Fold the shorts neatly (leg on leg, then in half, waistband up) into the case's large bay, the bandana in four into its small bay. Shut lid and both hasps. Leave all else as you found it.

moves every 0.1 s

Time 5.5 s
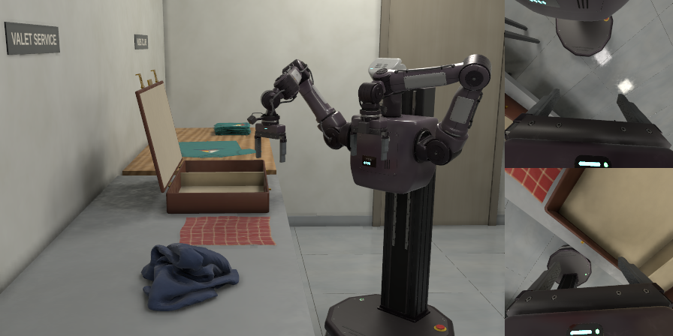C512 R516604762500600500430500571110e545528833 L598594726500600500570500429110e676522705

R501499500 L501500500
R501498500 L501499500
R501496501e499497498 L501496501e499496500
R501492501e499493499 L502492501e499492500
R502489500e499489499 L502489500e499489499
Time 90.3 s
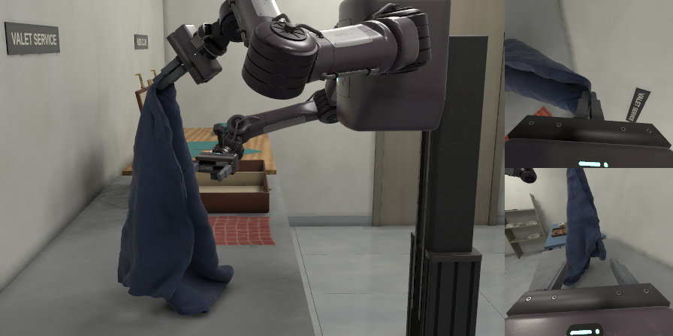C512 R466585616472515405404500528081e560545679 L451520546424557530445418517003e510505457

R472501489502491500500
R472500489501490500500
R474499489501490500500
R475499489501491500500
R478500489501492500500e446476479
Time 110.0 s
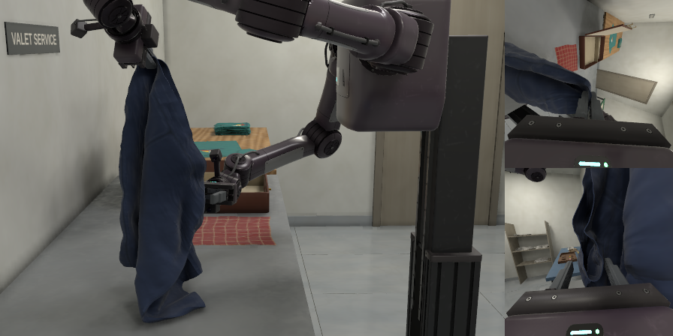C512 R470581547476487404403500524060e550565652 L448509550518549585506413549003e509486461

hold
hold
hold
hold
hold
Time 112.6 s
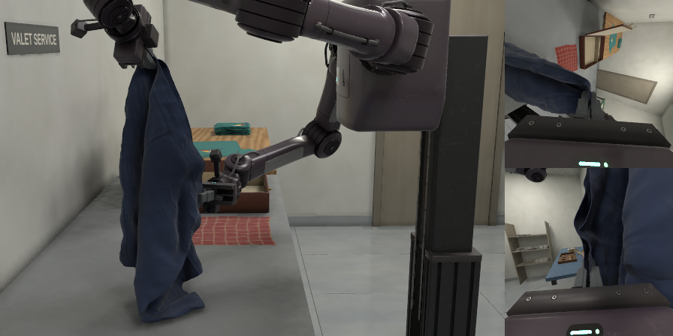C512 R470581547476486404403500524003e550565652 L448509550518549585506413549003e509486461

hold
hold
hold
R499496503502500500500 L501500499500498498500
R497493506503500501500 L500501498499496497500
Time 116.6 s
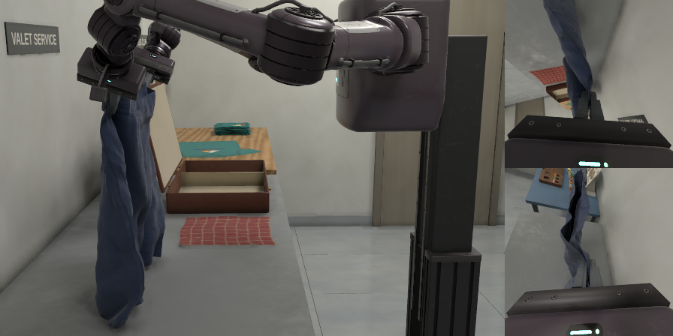C512 R429531597476567429406466499003e512507673 L430530528475566571406466499003e516500451

hold
hold
hold
hold
hold
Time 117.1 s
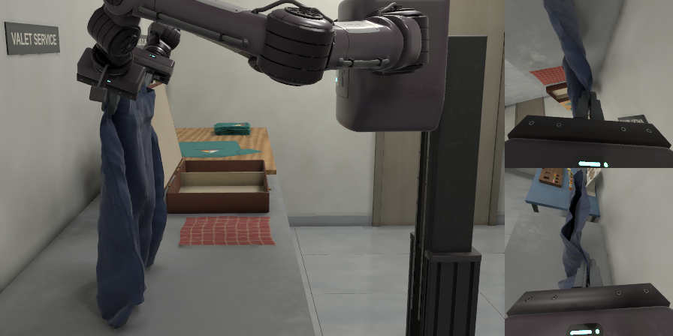C512 R429531597476567429406466500003e512507673 L430530528475566571406466499003e516500451

hold
hold
hold
hold
hold
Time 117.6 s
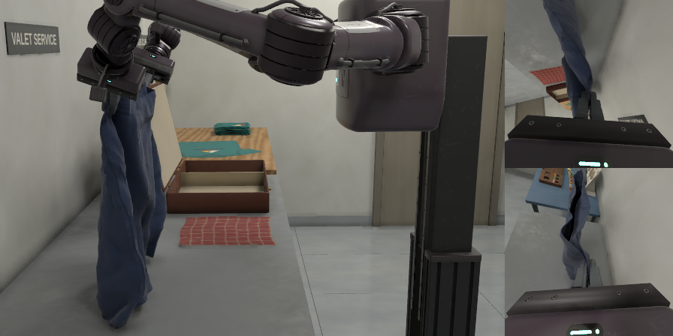C512 R429531597476567429406466499003e512507673 L430530528475566571406466499003e516500451

hold
hold
hold
hold
hold
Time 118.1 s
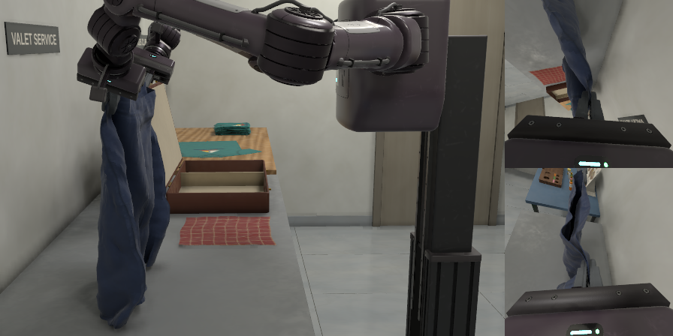C512 R429531597476567429406466499003e512507673 L430530528475566571406466499003e516500451

hold
L502499500
hold
hold
hold
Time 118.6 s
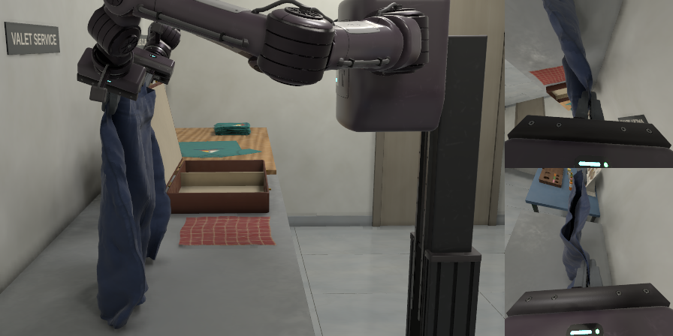C512 R429531597476567429406466499003e512507673 L430530528475566571406466499003e516500451

hold
hold
hold
hold
hold
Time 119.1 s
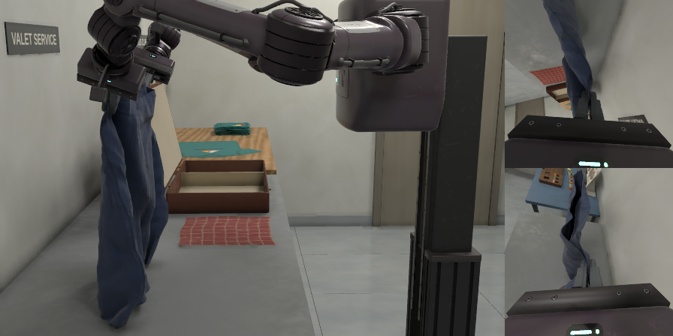C512 R429531597476567429406466500003e512507673 L430530528475566571406466499003e516500451

hold
hold
hold
hold
hold
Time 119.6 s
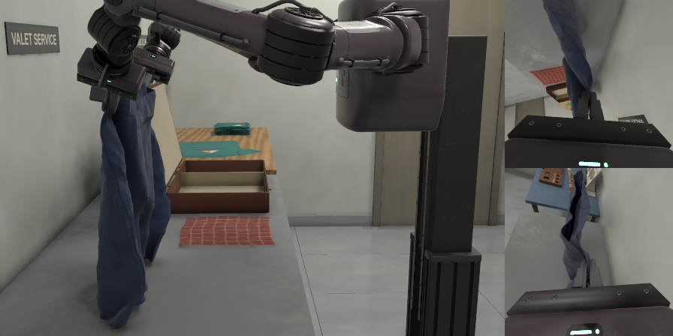C512 R429531597476567429406466499003e512507673 L430530528475566571406466499003e516500451

hold
hold
hold
hold
hold
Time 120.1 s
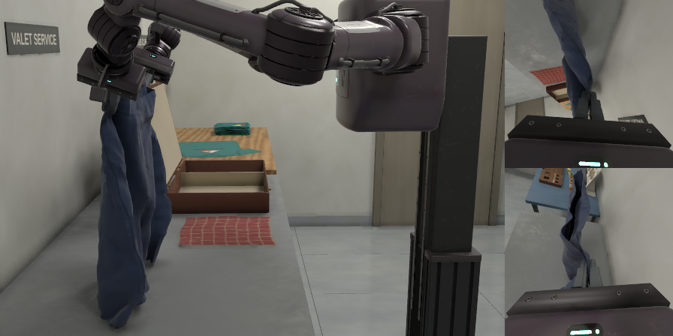C512 R429531597476567429406466499003e512507673 L430530528475566571406466499003e516500451

hold
hold
hold
hold
hold
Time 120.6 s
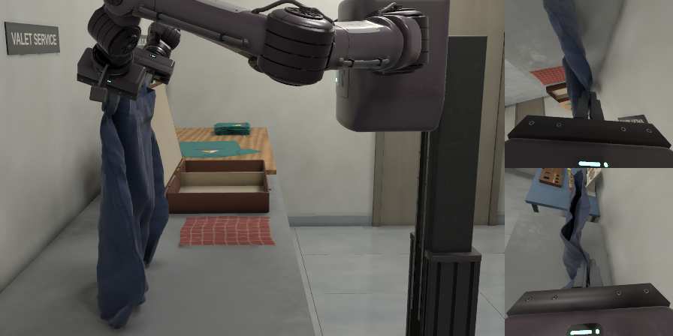C512 R429531597476567429406466499003e512507673 L430530528475566571406466499003e516500451

hold
hold
hold
hold
hold
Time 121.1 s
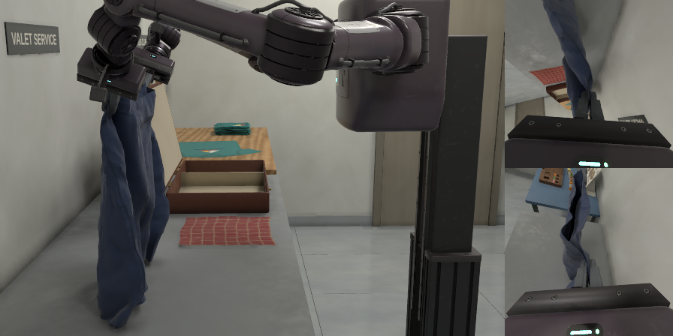C512 R429531597476567429406466499003e512507673 L430530528475566571406466499003e516500451

hold
hold
hold
hold
hold
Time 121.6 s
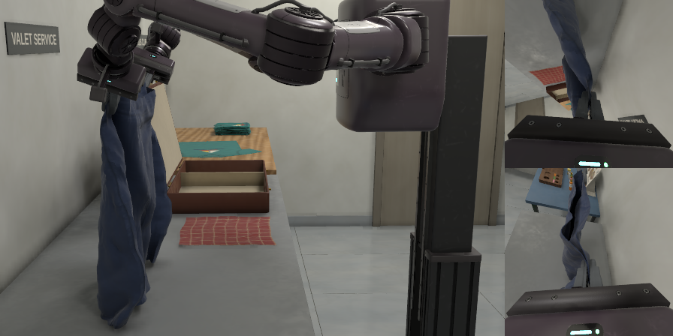C512 R429531597476567429406466499003e512507673 L430530528475566571406466499003e516500451

hold
hold
hold
hold
hold
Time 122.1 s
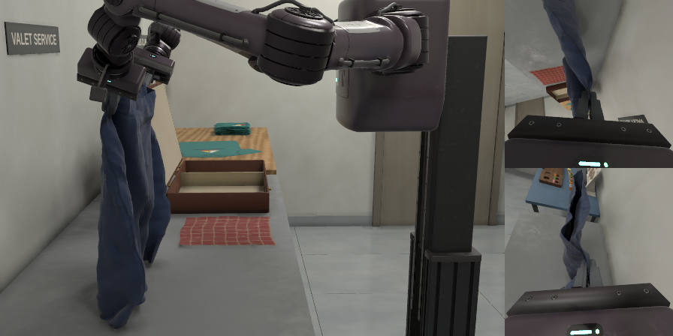C512 R429531597476567429406466499003e512507673 L430530528475566571406466499003e516500451

hold
hold
hold
hold
hold
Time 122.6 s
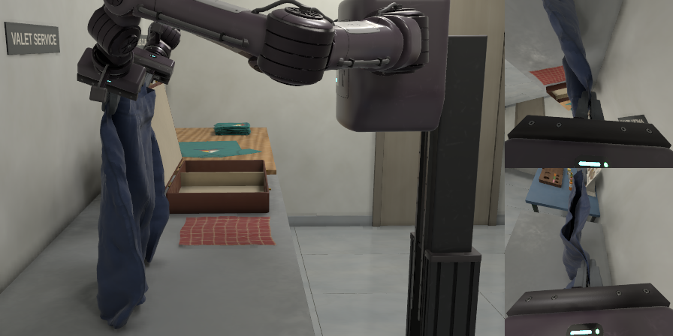C512 R429531597476567429406466499003e512507673 L430530528475566571406466499003e516500451

hold
hold
hold
hold
hold
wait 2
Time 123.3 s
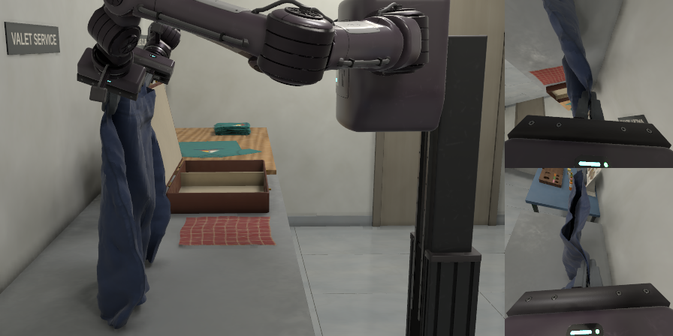C512 R429531597476567429406466499003e512507673 L430530528475566571406466499003e516500451

hold
hold
hold
hold
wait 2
R502498500502500498500 L502498499498500498500
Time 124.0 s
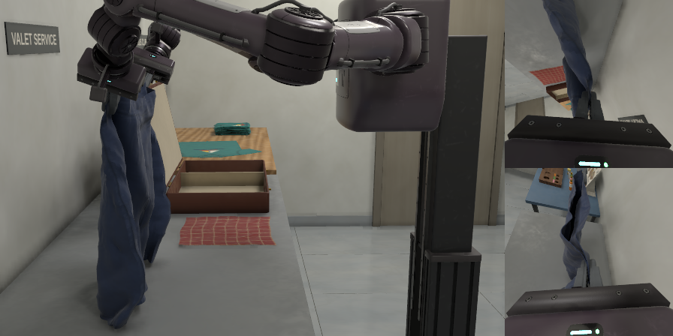C512 R429531597476567429406466499003e512507673 L430530528475566571406466499003e516500451

R501496501505501496500e490486491 L501497498495499496500e489487510
R501495502507501495500e488479489 L501496498493499494500e486479514
R501495504509501493500e486474485 L501495497491499492500e485473516
R502496504510501491500e484469480 L501495497490498491500e484471521
R502494504511502491500e485463477 L501494496489498491500e483471526
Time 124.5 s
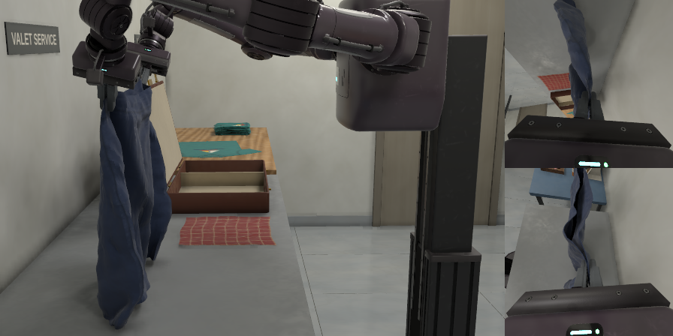C512 R429529598484578440403478497003e506495667 L430529526483578560402478501003e511489458

R501492503512502491500e488455474 L502493496489498491500e483469530
R502494504512502491500e490453470 L503494495489498490500e484469534
R502493505510502492500e492458466 L502494495489498491500e485469536
R502494505509502492500e493464463 L502494497490499492500e488469539
R502496504508501493500e493472463 L502495498492499493500e492474537
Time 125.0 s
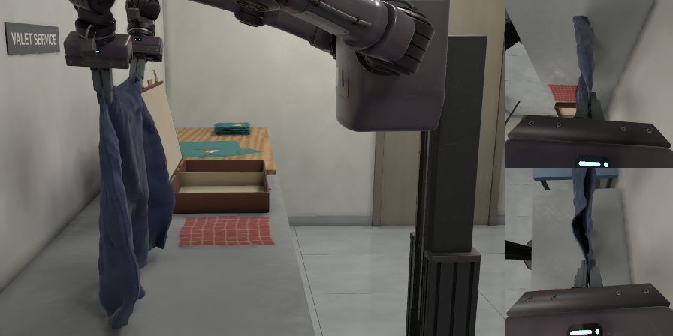C512 R429526600496590457400495498003e503472653 L429526524496590543400495500003e504472474

R502496504506501496500e494480468 L502495498494499495500e494481531
R502497502504501498500 L502497498497499498500
hold
hold
hold
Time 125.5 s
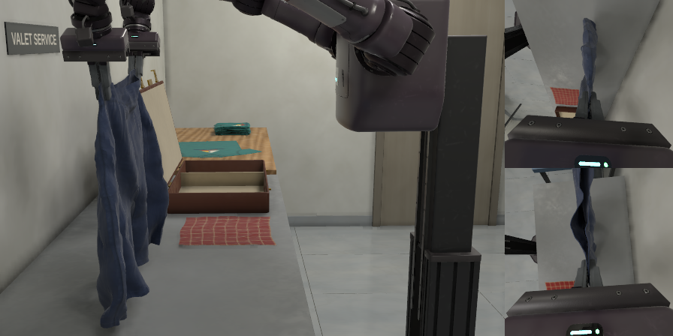C512 R428525601500593463400499499003e502467646 L429525523499593538400499499003e504467480

hold
hold
R504500501
L504500500
R504500500
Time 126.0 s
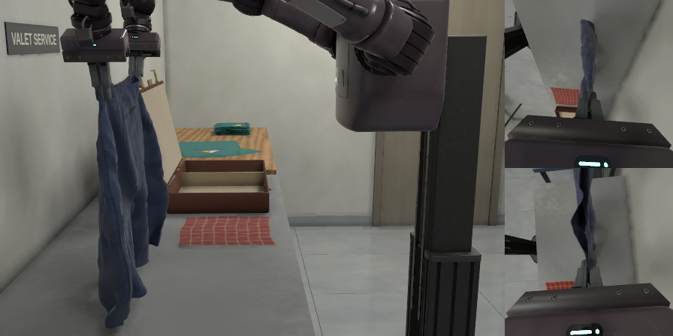C512 R428525602500593463400499499003e502467647 L429525523499593538400499499003e504467480

hold
hold
hold
hold
hold
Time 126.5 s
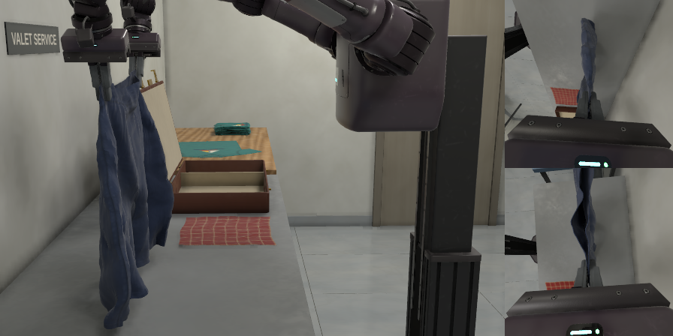C512 R429525602500593463400499499003e502467647 L429525523499593538400499499003e504467480

hold
hold
hold
hold
hold
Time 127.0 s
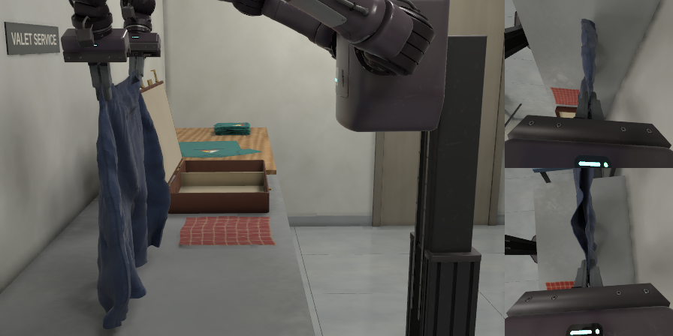C512 R429525602500593463400499499003e502467647 L429525523499593538400499499003e504467480

hold
hold
hold
hold
hold
hold
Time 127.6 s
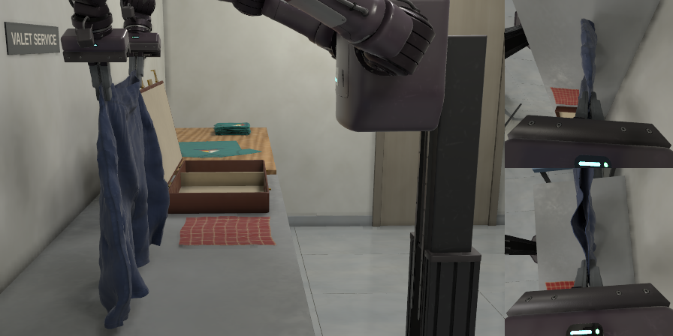C512 R429525602500593463400499499003e502467647 L429525523499593538400499499003e504467480

B502501500
B507501500
B515502499
B524503499
B531504499
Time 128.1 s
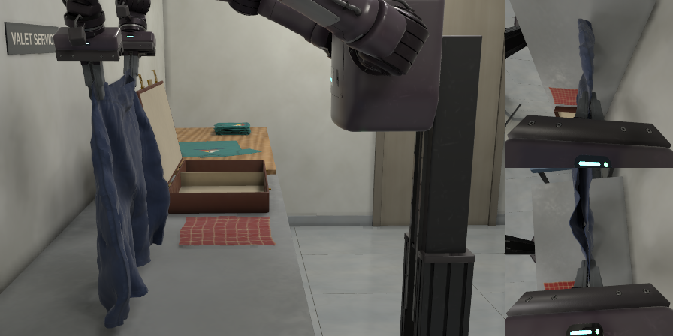C512 R424525601499593463400499499003e496467645 L424524523499593538400499499003e497467479

L498502499500500499500 B535505500
B536505500
B535505499
L507496500 B532504499
B526503499
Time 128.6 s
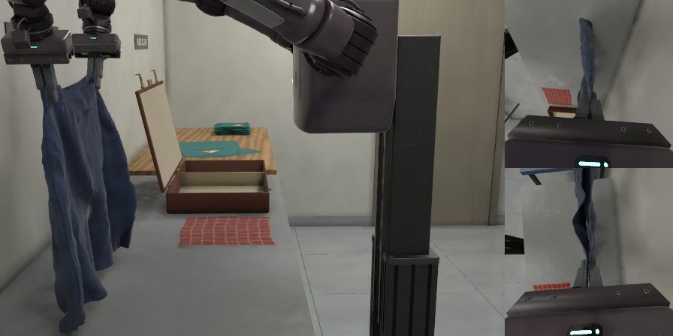C512 R403526598500593463400500500003e477467644 L403525520500593538400500499003e478467476

R506498501 B518502500
B509502500
hold
hold
hold
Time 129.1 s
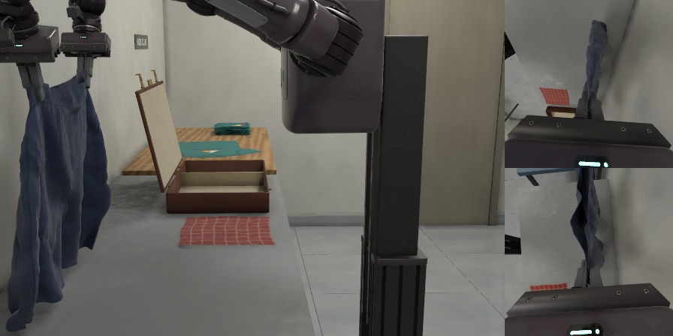C512 R398525598499593463400499500003e473467644 L399524520500593538400500500003e473467475

hold
hold
hold
hold
hold
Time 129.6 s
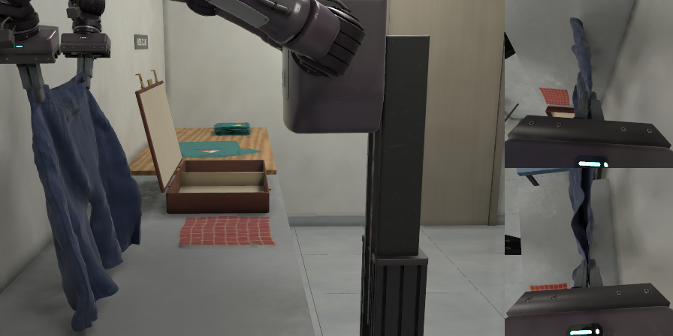C512 R398526598500593463400500500003e472467643 L398525520500593538400500500003e473467476

hold
hold
hold
hold
hold
